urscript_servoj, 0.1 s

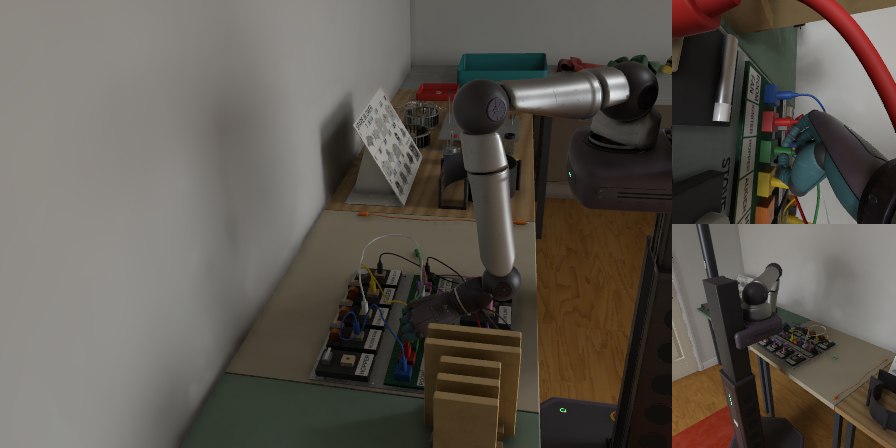R joints -39 85 9 99 31 -68 -60, 464 266 40, 60 -37 -71, 62 78 11, 1, tips 16 35 107, 18 57 109, 7 45 63, -10 43 56, -22 42 51. Torso joints 862. Base. Camera 279 1360 885, 25 -85 -46, -97 -25 -6
servoj([-0.6743, 1.4805, 0.1630, 1.7328, 0.5436, -1.1910, -1.0468])
rq_move(252)
set_thumb([0.016, 0.035, 0.107])
set_index([0.018, 0.057, 0.109])
set_middle([0.007, 0.045, 0.063])
set_ring([-0.010, 0.043, 0.056])
set_little([-0.022, 0.042, 0.051])
set_torso([0.862])
set_base([0.000, 0.000, 0.0000])

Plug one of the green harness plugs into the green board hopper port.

servoj([-0.6823, 1.5030, 0.1599, 1.7064, 0.5517, -1.1829, -1.0620])
rq_move(254)
set_thumb([0.021, 0.061, 0.087])
set_index([0.025, 0.030, 0.086])
set_middle([0.006, 0.045, 0.063])
set_ring([-0.010, 0.044, 0.056])
set_little([-0.021, 0.041, 0.052])
set_base([0.000, 0.000, -0.0003])
